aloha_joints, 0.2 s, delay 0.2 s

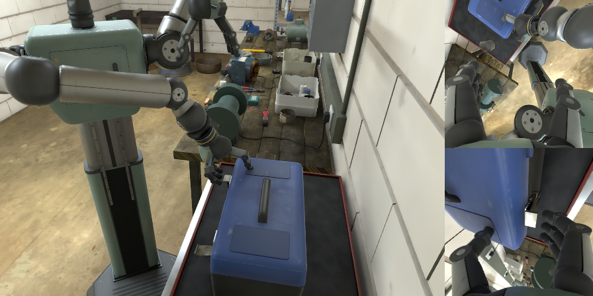R joints 102 -17 -104 85 -44 5 -45, 386 325 1126, 0 50 -86, -47 -76 -44, 83, tips 0 -54 144, 23 47 146, 0 47 147, -23 47 147. L joints 17 147 28 126 -81 71 -131, 288 290 1456, 0 0 -100, 0 -100 0, 126, tips 0 76 145, 23 -74 147, 0 -74 147, -23 -74 147. Torso joints 891. Camera 1087 12 1687, -79 31 -53, 37 93 0
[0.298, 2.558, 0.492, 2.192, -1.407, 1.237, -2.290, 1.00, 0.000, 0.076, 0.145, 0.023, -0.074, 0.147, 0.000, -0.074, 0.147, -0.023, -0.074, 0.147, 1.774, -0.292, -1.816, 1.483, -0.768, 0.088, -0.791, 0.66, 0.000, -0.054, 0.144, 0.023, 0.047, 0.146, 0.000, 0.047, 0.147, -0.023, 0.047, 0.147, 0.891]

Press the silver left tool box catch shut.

[0.297, 2.561, 0.487, 2.187, -1.410, 1.238, -2.299, 1.00, 0.000, 0.076, 0.145, 0.023, -0.074, 0.147, 0.000, -0.074, 0.147, -0.023, -0.074, 0.147, 1.803, -0.308, -1.827, 1.464, -0.766, 0.130, -0.772, 0.59, 0.000, -0.045, 0.146, 0.023, 0.047, 0.146, 0.000, 0.048, 0.147, -0.023, 0.047, 0.147, 0.890]
